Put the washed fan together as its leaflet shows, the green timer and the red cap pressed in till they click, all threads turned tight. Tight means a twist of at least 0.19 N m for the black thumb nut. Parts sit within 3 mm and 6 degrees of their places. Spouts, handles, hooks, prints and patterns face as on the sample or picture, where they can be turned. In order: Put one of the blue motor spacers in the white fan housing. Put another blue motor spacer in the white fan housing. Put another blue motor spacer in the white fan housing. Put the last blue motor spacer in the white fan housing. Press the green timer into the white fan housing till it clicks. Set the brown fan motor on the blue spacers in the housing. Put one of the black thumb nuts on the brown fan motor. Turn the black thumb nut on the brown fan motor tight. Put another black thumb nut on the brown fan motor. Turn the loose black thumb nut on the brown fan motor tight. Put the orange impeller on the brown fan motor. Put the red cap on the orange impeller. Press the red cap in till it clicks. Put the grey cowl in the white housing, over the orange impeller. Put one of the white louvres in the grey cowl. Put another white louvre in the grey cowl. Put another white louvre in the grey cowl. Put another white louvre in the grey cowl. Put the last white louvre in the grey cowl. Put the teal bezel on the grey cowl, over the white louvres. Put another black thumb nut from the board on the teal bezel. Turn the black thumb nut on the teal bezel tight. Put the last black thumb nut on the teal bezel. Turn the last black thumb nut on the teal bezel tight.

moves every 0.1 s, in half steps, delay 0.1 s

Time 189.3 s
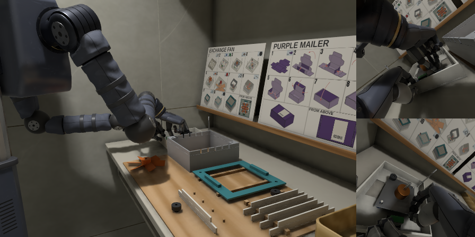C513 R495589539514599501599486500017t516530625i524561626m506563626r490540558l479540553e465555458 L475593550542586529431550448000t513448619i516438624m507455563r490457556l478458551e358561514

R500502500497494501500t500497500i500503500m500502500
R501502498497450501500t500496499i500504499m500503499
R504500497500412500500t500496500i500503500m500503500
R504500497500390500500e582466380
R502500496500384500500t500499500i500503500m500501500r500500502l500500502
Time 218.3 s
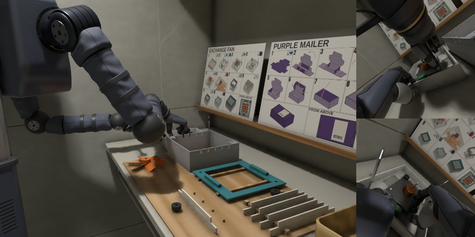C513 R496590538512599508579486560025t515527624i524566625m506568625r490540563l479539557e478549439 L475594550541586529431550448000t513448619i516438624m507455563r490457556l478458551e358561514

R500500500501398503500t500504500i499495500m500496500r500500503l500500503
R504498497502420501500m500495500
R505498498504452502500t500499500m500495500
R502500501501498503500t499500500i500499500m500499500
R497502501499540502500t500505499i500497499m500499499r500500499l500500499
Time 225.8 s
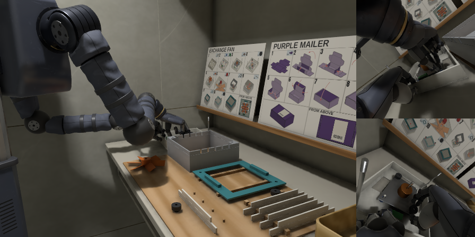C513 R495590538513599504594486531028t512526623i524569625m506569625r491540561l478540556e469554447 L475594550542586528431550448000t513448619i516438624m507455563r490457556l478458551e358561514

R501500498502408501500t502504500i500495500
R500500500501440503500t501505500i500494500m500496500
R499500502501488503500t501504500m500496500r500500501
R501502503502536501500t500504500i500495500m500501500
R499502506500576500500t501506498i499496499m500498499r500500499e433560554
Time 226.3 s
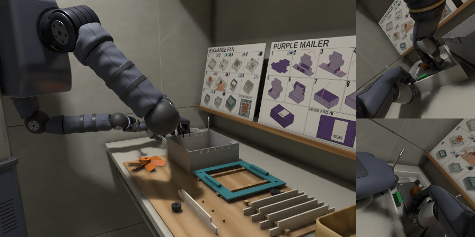C513 R495590538508599511555486582020t515529624i524564626m506565625r490540566l479539560e485542431 L475594550541586529431550448000t512448619i516438624m507455563r490457556l478458551e358561514

R499502506500604500500t502519493i498491496m500491496r500500497l500500498
R502502505500616500500t505530487i497485494m499484493l501500497e406554616
R502502505498614499500t507533486i497484494r500500497
R500500504498594499500t510532486i497484494m499484493r500500497l501501497
R499500502498566499500t515532487r500500497
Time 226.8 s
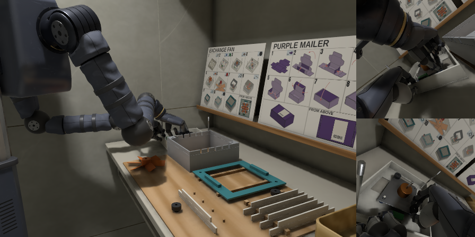C513 R495590538513599502599487507014t507532623i524560625m506564624r490540563l479539557e463556455 L475594550541586529431550448000t513448619i516438624m507455563r490457556l478458551e358561514

R500500500498534499500t517531487m499482492r500500497l500500497
R499500497498512499500t518531486r500500497l500500498
R500500496
Rt515531486m499480490r500501497l500501498
Rt511524491i498490496m499484493r500501499
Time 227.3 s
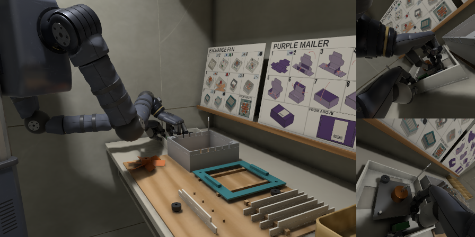C513 R495590539514599497596486477014t510533623i524559624m506566626r490540559l479539554e457556466 L475594550541586528431550448000t513448619i516438624m507455563r490457556l478458551e358561514

R502500496498494499500t504508498i499496499m499494498r500500501l501500500
R503500495500484500500t499499500i500501500m499500500l500499501
R501500494500474500500t499498500i500502500m500502500
R501500494498462499500t499497500i500503500m500503500e531500453
R502500496499430502500t499497500i499503500m500504500
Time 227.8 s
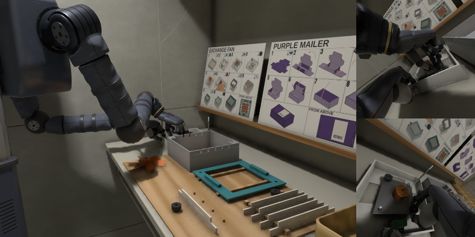C513 R495590538514599499599486491019t510530624i524562625m506567626r490540559l478539554e459557462 L475594550541586529431550448000t513448619i516438624m507455563r490457556l478458551e358561514

R504500497499398502500m500502500
R503502495500384500500t500499499m500499500e593454377
R502502496500386500500t506504501i500497501m500494500r500500507l501500506
R501502498502406501500i500496500
R497502501502436501500t505500501i500501500m500494499
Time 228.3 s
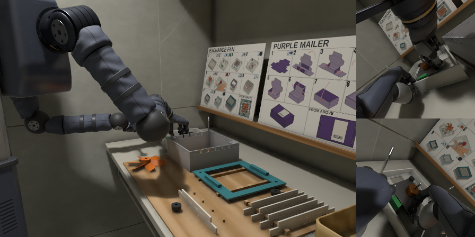C513 R495590537510599509567486573022t512528624i524564626m506566626r490540563l479539556e479548436 L475594550541586529431550448000t512448619i516438624m507455563r490457556l478458551e358561515

R497500501501486503500t502498500m500494499
R498502504501536503500m500494500e470526519
R497502505502576501500t501502500i500499500m500499500
R497502505500602500500t502516496i499492498m500494497r500501498l500500499
R497502505498616499500t503528490i498486495m499488493r500500497l500500497e404556615
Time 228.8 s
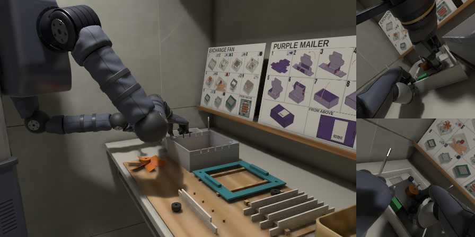C513 R495590538511599508582486556021t515527624i523565625m506562626r490540566l479539559e478549437 L475594550541586529431550448000t513448619i516438624m507455563r490457556l478458551e358561514

R499500506498614499500t505535485i498483494m499484491
R499500506498592499500t507533486m499484492r500500497
R498498504498564499500t512532486m499482491r500500497l501501497
R499498502498534499500t516531487m499480490r500500497
Rt518530487r500500497
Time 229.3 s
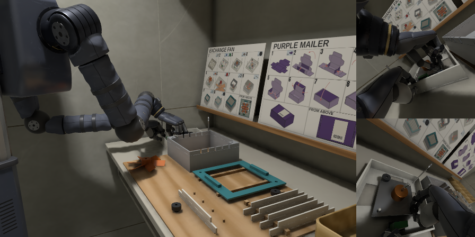C513 R495590538513599497597487479012t505534622i525560624m507563625r490540562l479540555e458557464 L475594550541586529431550448000t512448619i516438624m507455563r490457556l478458551e358561514

R500498500500504500500t519529487i496486495r500500497l500500498
hold
R498498504500500500500t515523491i497489496m496483492
R500498504500492500500t505508498i499496498m498494498r500500501l500500501
R500496504500486500500t499499500i500500499m500501500
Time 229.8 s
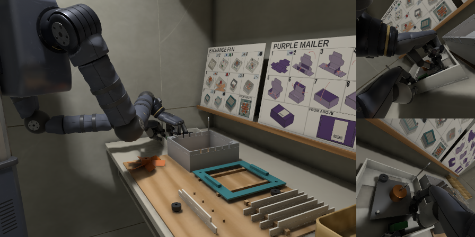C513 R495590538513599497596486477013t506534622i525561625m510563625r491540559l479540553e457557465 L475594550541586529431550448000t512448619i516438624m507455563r490457556l478458551e358561514

R498496504500482500500t499498500i500502500m501502500
R499498502500482500500t500497500i500503500m501503499e517500479
R501498503501482503500t500496500i500503500m501503499
R504500502500476504500t505494501i499505500m499503499r500500502l500500502
R503502499499440506500t507496501i498503500m497502500
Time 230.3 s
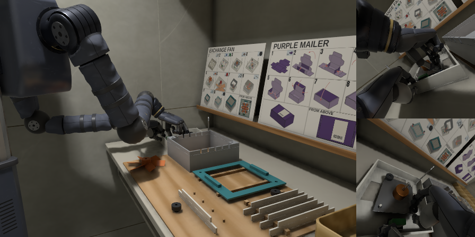C513 R495589538513599499599487494022t505529623i526565625m511568625r491540560l479540554e460557460 L475594550541586529431550448000t513448619i516438624m507455563r490457556l478458551e358561514

R505502498498404508500t508497501m496500500e572480397
R504502496496386509500t505499501r500500502l500500502
R504502497496388509500t503503501i500498501m499496500r499500504l500499504
R504500502496410507500t502504500m499495500e580440439
R504500502498440504500t501505500i500497500m500495500
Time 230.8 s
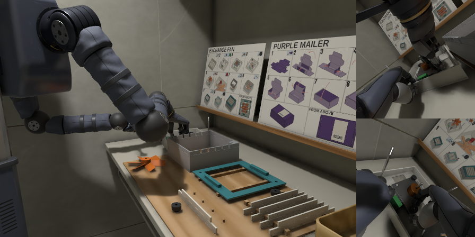C513 R495590538504600503567495574025t514527624i524567625m507567625r490540564l478539558e478549439 L475594550541586529431550448000t512448619i516438624m507455563r490457556l478458551e358561515

R504500502499488502500t501505500i500494500m500495500
R501502503501536503500t500499500m500498500
R500502504501578503500i500495500m500501500
R501504503500604500500t501508498i499498499m500496498
R501504503498616499500t502522494i498492497m499489496r500501498l501501498e418544600
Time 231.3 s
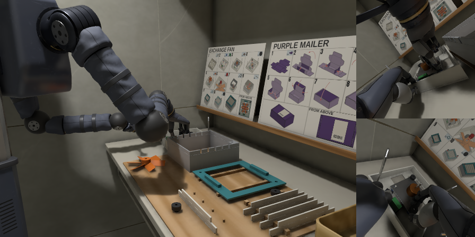C513 R495590538502600503582497557020t515528624i524561626m506565626r490540566l478539560e478549440 L475594550541586529431550448000t513448619i516438624m507455563r490457556l478458551e358561514

R501502503498614499500t504533487i497486494m499483493r500500497
R502500501498592499500t506534485i497483493m499483492l501501497
R501500498498564499500t509534485m499481491r500500497
R502500496498534499500m498479490r500500497l501500498
Rt512532486l500500498
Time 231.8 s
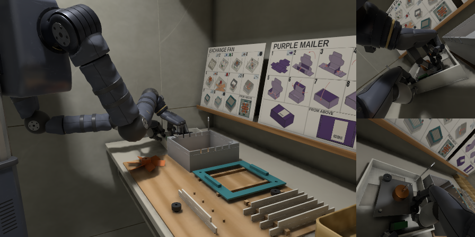C513 R495590539503600500598497479014t509533623i525558624m508566626r490540562l479540557e460556464 L475594550542586528431550448000t513448619i516438624m507455563r490457556l478458551e358561514

R500500496497504501500t513532486i496487495r500500497l500500498
hold
Rt513532485i496486494r500501497l500501498
R502500496500498500500t510524490i497489495m501485493
R502500496500492500500t504508498i499496499m501494498r500500501l501500500
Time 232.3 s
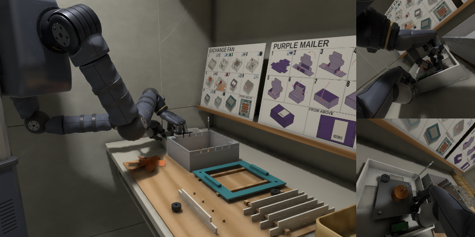C513 R495590539503600500597497476013t509534623i525559625m504564626r490541559l478541554e459556466 L475594550541586528431550448000t513448619i516438624m507455563r490457556l478458551e358561514

R502498496498486499500t500499500i500501500m500501500l500499501
R502498496498482499500t500498500i500502500m500502500
R502500496499482502500t500497500i500503500m499503500
R503500499501484503500t500497500i500503500m499504500
R503502499500478504500t502495500i499505500m501503500r500500502l501500502e521496477
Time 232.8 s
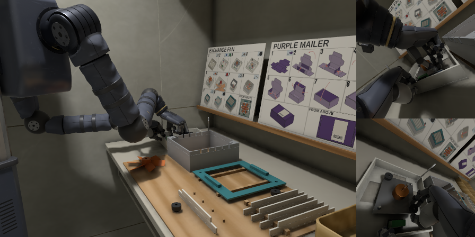C513 R495590538503600500599497489020t510530624i525563625m504567626r490540560l478540554e461556462 L475594550541586529431550448000t513448619i516438624m507455563r490457556l478458551e358561514

R503502499499448506500t504496500m502500499r500499503l501499503
R504500500499414506500i499503500
R504500502498398508500t503499501r500500502l501499503
R502502501496398507500t502504501i499497500m501496500r500501504l500500503e574460428
R501502503497418505500i500496500m501496500r500501503
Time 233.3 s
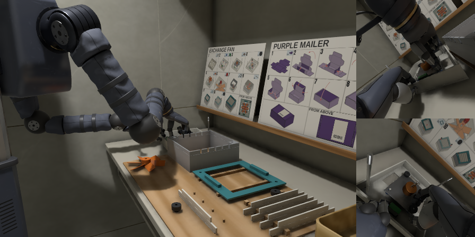C513 R495590538498600498585503553027t514525624i524568625m506568625r490540563l479539558e472553447 L475594550541586529431550448000t512448619i516438624m507455563r490457556l478458551e358561514

R503502504498446504500t501505500i500496500m501496500
R501500503501490503500t501505500i500496500m501500500
R502500501501534503500t500501500i500496500m500501500
R501502503499570502500t500507498i499497499m499496499
R501502503498592499500t502520493i498491497m499488496r500500498l501500498
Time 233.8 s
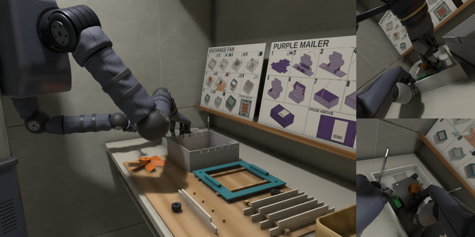C513 R495590538495600497577505563020t515529625i524563626m507566625r490540566l478539560e479549442 L475594550541586529431550448000t513448619i516438624m507455563r490457556l478458551e358561514

R502502501498602499500t504532486i497485494m499483493r500500497e438528579
R503502499498600499500t506530487m499485493l501500497
R502502501498580499500t510532486i497484494m499484493r500500497l501500497
R501502498498556499500t514535484i497484494m499481491r500500497
R501500498500530500500t517534484l501500498
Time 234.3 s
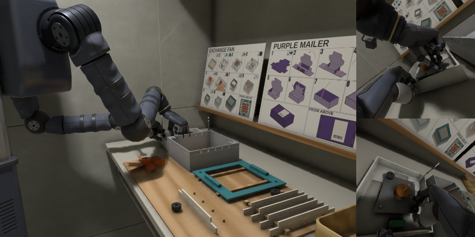C513 R495590539495600501599505485014t505534623i524560624m507565625r490540562l479539556e463555461 L475594550541586528431550448000t513448619i516438624m507455563r490457556l478458551e358561514

Rt519534483m498480490r500500497l500500498
R501500498497502501500t520534483l500500498
hold
Rt520534483i496485493r500501498l500501498
Rt516526489i496487495m500487494
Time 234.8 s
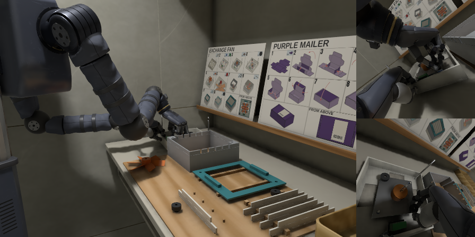C513 R495590538495600501597505477012t507534623i526561625m505563624r490540559l479539554e461555465 L475594550541586529431550448000t513448619i516438624m507455563r490457556l478458551e358561514

R504500500502492501500t505509498i498495499m501496499r499500500l501500500
R504498502500482500500t499499500i499500500m500502500r500499501l500499501
R502498501499474502500t499498500i500502500m500503500
R502498501499466502500t499498500i500503500m500504500e524496470
R502500501500450500500t500497499i500503499m500504500
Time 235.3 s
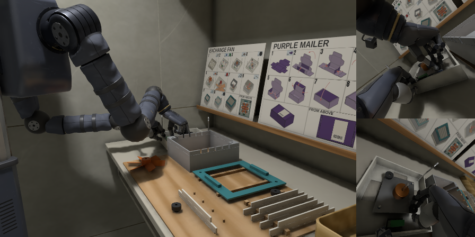C513 R495590538495600500600505492017t507531623i526563625m505565625r490540559l479539553e463556462 L475594550541586529431550448000t512448619i516438624m507455563r490457556l478458551e358561514

R502502501500436500500t504493500i499505500m501505500r500500502l501500502
R500502500500430500500t506494501m501502500
R499500502502430501500t507496502i499503501r500501505l500501504
R501502503501430503500l500500503e551472447
R502502501499432502500i499500500l500500503
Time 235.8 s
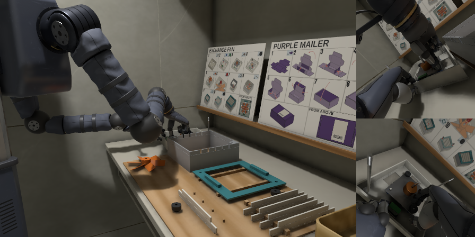C513 R495590538496600497586505551029t513525624i525569625m506569625r491540562l479539556e473552448 L475594550541586529431550448000t513448619i516438624m507455563r490457556l478458551e358561514

R502500501500444500500m500500501r499500502
R501500503502462501500t501500500r499500502l500500502
R501500503502480501500
Rr500500501
hold
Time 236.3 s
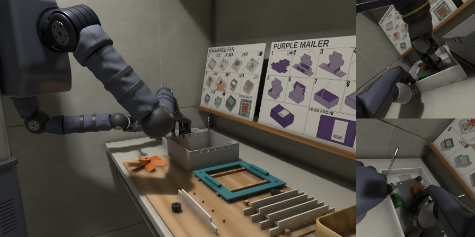C513 R495589538497600496560505580029t515525625i524568625m506569626r490540566l478539560e482546440 L475594550541586529431550448000t512448619i516438624m507455563r490457556l478458551e358561514

hold
R502502501
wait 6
R500502500
hold
R502502501
hold
L497512501t507485492i506533485
R501502503 L497502501t500499500i500501500
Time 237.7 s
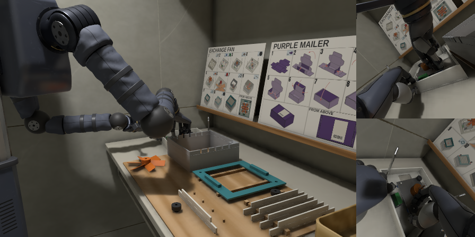C513 R495590538497600496561505579029t515525625i524568625m506569626r490540566l478539560e482546439 L475594550541586529431550448000t512448619i516438624m507455563r490457556l478458551e358561514

L497494501t500501500i500498500e496498516
L497492501t501502500i500496500e495498522
L499476502t501503500i500497500e496496530
L500452500e497492546
L498454499t500502499e497490546
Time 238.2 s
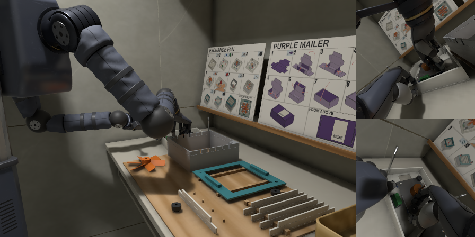C513 R495590538497600496561505579029t515525625i524568625m506569626r490540566l478539560e482546440 L474591550540587528431549447000t512451620i516434625m507455563r490457556l478458551e357560519

L498478499t501511502m500501504r500501502l500501501
Lt501515504i499500500m500502507r500502506l501502505
L499502511t502515504i499502500m500501509r500502504l501503505
Lt501511503r500503504l501501504
L497502510t501506501m500500502r500502504l500500503
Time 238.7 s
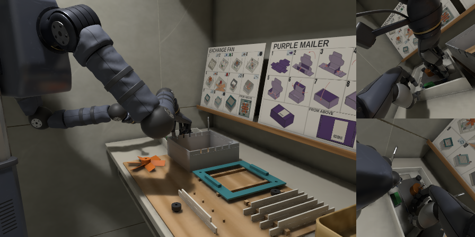C513 R495590537497600497561505579029t515525625i524568625m506569626r490540566l478539560e482546440 L474585549540587528431549447005t514465623i515433625m507457569r490459560l478460555e357559524

L491504504498502499500t501504501m500500502l500500503
L480508495496504500500m500500502l500500502e479510485
L462514487493506501500r500500502e465516467
L450510475492508498500m499499502l501500501e454518454
L442506464494508499500r500499501e440516445
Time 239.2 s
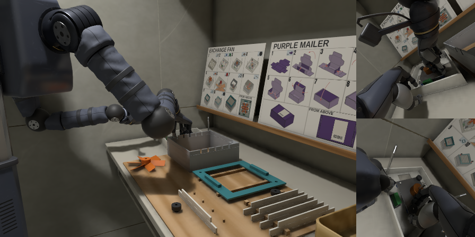C513 R495590538497600496561505579029t515525625i524568625m506569626r490540566l478539560e482546440 L471586547541588524429547448011t515472624i515435625m507457573r490461564l478460558e352561521

Rm501501500 L435504461496508498500r500499501e431514436
L424500469497508496500e423510430
L415496477500506496500e421504426
L410488484504504497500e421494427
L411482485505504498500e424486428
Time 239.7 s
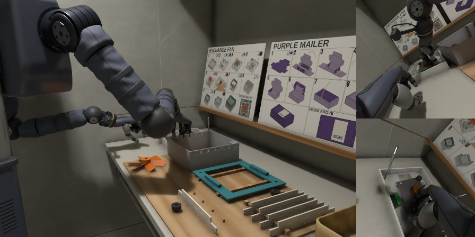C513 R495590538497600496561505579029t515525625i524568625m507569626r490540566l478539560e482546440 L451587539544588518427547451012t515472624i515435625m506456574r490460566l479460559e333564503

L419480488508502497500e429480433
L427480494510500498500e439478443
L437480497511500501500e449480454
L452484498509500500500e463482466
L471490499504500500500e478488478
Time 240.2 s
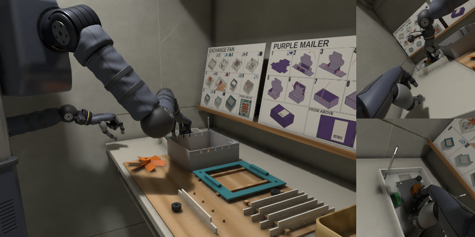C513 R495590538497600496561505579029t515525625i524568625m507569626r490540566l478539560e482546440 L429581536546585524426552457012t515472624i515435625m506456574r490460566l479460559e314559487

L489496499502500501500
L497498501
hold
hold
R500496500
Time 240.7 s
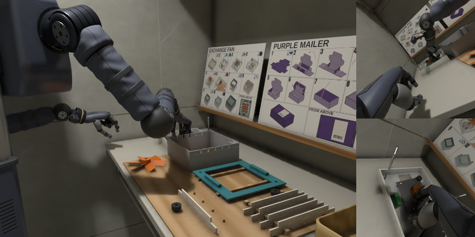C513 R495590538497600496561505579029t515525625i524568625m507569626r490540566l478539560e482546440 L425579536546585526426553458012t515472624i515435625m506456574r490460566l479460559e311558484

R500484500
R500466500
R499436497
R498414495500498500500t500496500i500504500m500503500
R491420478500492500500t500493500i500507500m500506500
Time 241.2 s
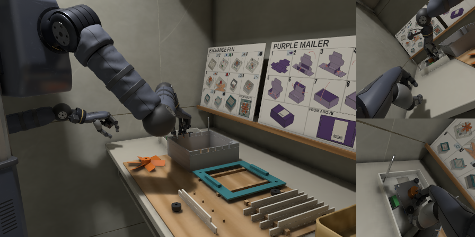C513 R495582538497600496561505579029t515525625i524568625m507569626r490540566l478539560e484545440 L426579536546585526426553458012t515472624i515435625m506456574r490460566l479460559e311558484

R480442454500484500500
R471470425501474498500
R462490402503466499500
R455498388503462499500e519424364
R456500386503462499500
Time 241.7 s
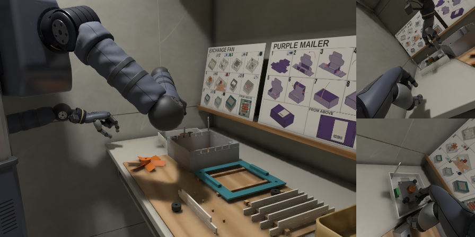C513 R489569522499600497545503589042t515518625i524575625m507575626r490540566l478539560e489536423 L426579536546585526426553458012t515472624i515435625m506456574r490460566l479460559e311558484

R459502403502466501500
R466502420502472501500e520378425
R471506429502476501500e534350454
R462524434500480500500e530374481
R448546438500482500500e508438488
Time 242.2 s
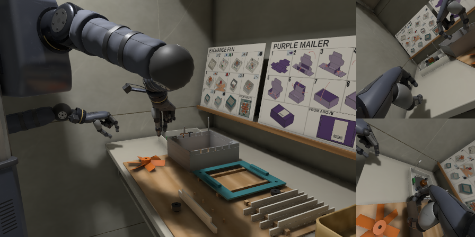C513 R479569497500600500516500599042t515518625i524575625m507575626r490540566l478539560e496503397 L425579536546585526426553458012t515472624i515435625m506456574r490460566l479460559e311557484

R446562453e475522474
R453568470499498502500e453574465
R469556487
R487538496
R498520499
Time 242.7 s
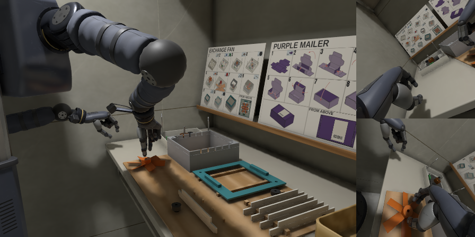C513 R466584486500600500508500600042t515518625i524575625m507575626r490540566l478539560e490507391 L425579536546585526426553458012t515472624i515435625m506456574r490460566l479460559e311558484

hold
hold
hold
hold
hold
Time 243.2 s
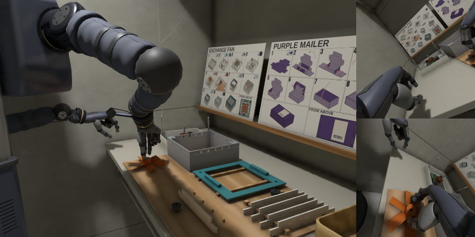C513 R466587486500600500508500600042t515518625i524575625m507575626r490540566l478539560e488509391 L425579536546585526426553458012t515472624i515435625m506456574r490460566l479460559e311558484

hold
hold
R498498499
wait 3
R500508500500498500500t500507500i500496500m500494500
R500518500
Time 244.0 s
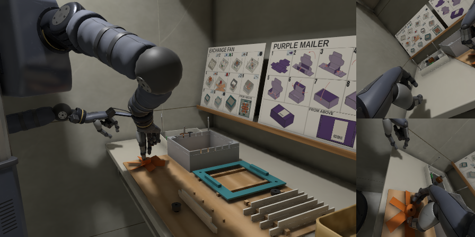C513 R466586486500600500508500600042t515518625i524575625m507575626r490540566l478539560e488509391 L426579536546585526426553458012t515472624i515435625m506456574r490460566l479460559e311558484

R500520500501498498500i500496500m500494500
R500518500t500505500i500496501m500494500
R500512500t500505500i500496501m500494500
Rt501500500i500495500m500499500
Ri500493499
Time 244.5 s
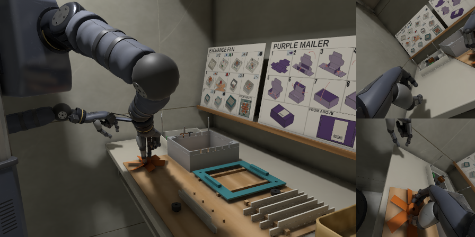C513 R466590486501600500507500600029t514524625i524569626m507567626r490540566l478539560e487512390 L425579536546585526426553458012t515472624i515435625m506456574r490460566l479460559e311557484

Ri500495499
Rt501508498m500495498l500500499
R499504497t501515497i499495499m499492498r500500497l501500497
Rt501519495i499493498m499491497
Rt501517496i499492498r500500497
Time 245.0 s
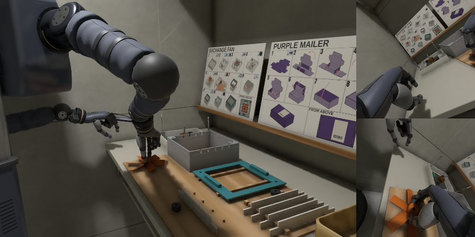C513 R466590486501600500507500600026t515525624i524567626m506566625r490540564l479539558e487512391 L425579536546585526426553458012t515472624i515435625m506456574r490460566l479460559e311558484

Rr500500497l501501497
R498492499e500488500 L500490500e501490498
R499476497r500500497e500472500 L500474500e501474498
R500460500r500500497l500500498e501458498 L500460500e500462500
R500454500e502454501 L500454500e500458500
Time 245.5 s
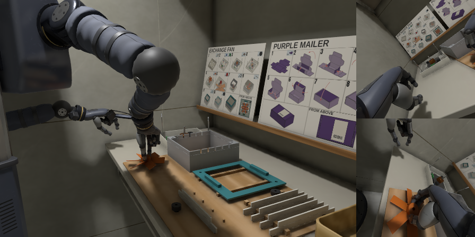C513 R466587486501600500507500600025t514526624i524567626m506565625r490540560l479540555e487509390 L426575536546585526426553458012t515472624i515435625m506456574r490460566l479460559e311555484

R500456500r500501497l500500498e500456500 L500456500e500458500
R500466500e496466498 L500468500e500460500
R500484500e496482500 L500486500e498476499
Rr500501499l500501499e500496500
hold
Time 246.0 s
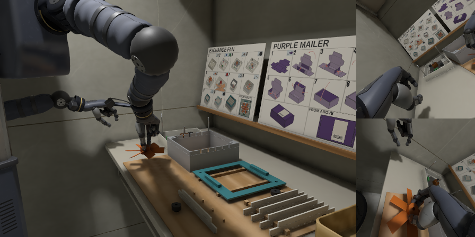C513 R466578486501600500507500600025t514526624i524567626m506565625r490541557l479540552e486499390 L426567536546585526426553458012t515472624i515435625m506456574r490460566l479460559e311545484

hold
Ri498491497r499501499l500501499
hold
R497486501
R500470500
